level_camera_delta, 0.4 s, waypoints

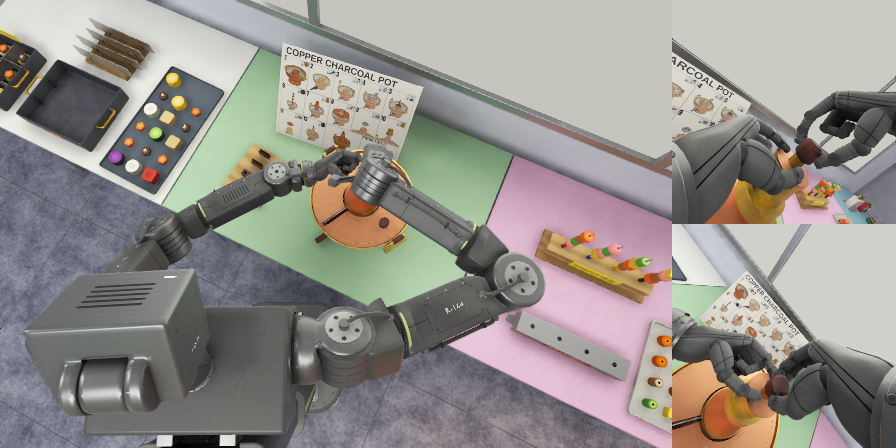R 73 861 365, 0 100 1, 16 -1 99, 20, tips 12 22 104, 20 55 106, 6 54 106, -9 36 47, -18 35 43. L 61 895 370, 90 4 -43, -43 1 -90, 14, tips 18 -22 104, 17 -60 105, 5 -37 56, -8 -34 50, -18 -34 45. Base. Camera 1228, 0 96 26, 100 0 0

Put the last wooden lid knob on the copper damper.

R500499501499452500507t500497500i500504500m500504500r500500500l500500500 L500508500499500502487t495498500i497504499m500500500r500500500l500500500 B500500500
